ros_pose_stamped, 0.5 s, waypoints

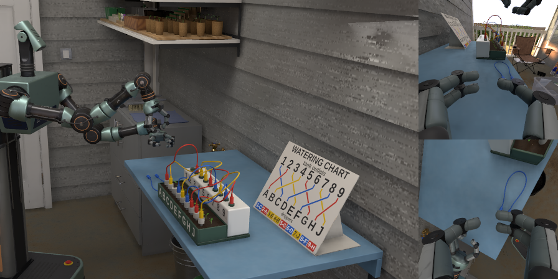R 710 -93 230, 32 7 -94, -57 -78 -25, 23, tips 0 -21 130, 12 19 131, -12 19 131. L 685 75 110, 46 -88 -15, -89 -47 0, 28, tips 0 23 130, 12 -22 130, -12 -22 131. Base. Camera 1216 -2250 842, -13 95 -28, 99 14 2
right_pose: {position: {x: 0.7096, y: -0.0927, z: 0.2301}, orientation: {x: -0.933, y: 0.319, z: -0.143, w: 0.084}}
right_gripper: {position: 0.0232}
right_thumb: {thumb_x: 0.0000, thumb_y: -0.0209, thumb_z: 0.1296}
right_index: {index_x: 0.0115, index_y: 0.0193, index_z: 0.1306}
right_middle: {middle_x: -0.0115, middle_y: 0.0195, middle_z: 0.1306}
left_pose: {position: {x: 0.6851, y: 0.0746, z: 0.1105}, orientation: {x: 0.648, y: -0.391, z: 0.559, w: 0.338}}
left_gripper: {position: 0.0280}
left_thumb: {thumb_x: 0.0000, thumb_y: 0.0230, thumb_z: 0.1297}
left_index: {index_x: 0.0115, index_y: -0.0222, index_z: 0.1303}
left_middle: {middle_x: -0.0115, middle_y: -0.0221, middle_z: 0.1305}
base: {forward: 0.0000, left: 0.0000, turn_left: 0.000}

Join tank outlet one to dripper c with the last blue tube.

right_pose: {position: {x: 0.6492, y: -0.0922, z: 0.0472}, orientation: {x: -0.895, y: 0.446, z: 0.000, w: 0.002}}
right_gripper: {position: 0.0237}
right_index: {index_x: 0.0115, index_y: 0.0192, index_z: 0.1306}
right_middle: {middle_x: -0.0115, middle_y: 0.0199, middle_z: 0.1306}
left_pose: {position: {x: 0.6850, y: 0.0745, z: 0.1101}, orientation: {x: 0.649, y: -0.388, z: 0.561, w: 0.337}}
left_thumb: {thumb_x: 0.0000, thumb_y: 0.0226, thumb_z: 0.1297}
left_index: {index_x: 0.0115, index_y: -0.0224, index_z: 0.1304}
left_middle: {middle_x: -0.0115, middle_y: -0.0217, middle_z: 0.1311}
base: {forward: 0.0000, left: -0.0001, turn_left: 0.000}
